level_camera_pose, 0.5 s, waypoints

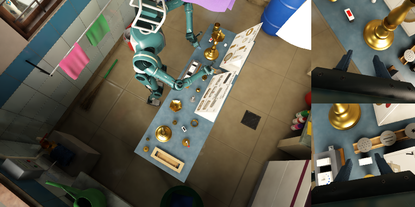R 392 1589 836, 26 85 46, 87 0 -50, 61. L 321 1564 1088, 51 85 13, 25 0 -97, 56. Base. Camera 2437, -6 95 31, 100 6 0
R598897459526585546587500450061 L580891522551585513525500403056 B500500500

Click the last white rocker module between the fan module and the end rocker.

R598909459526585546587500450061
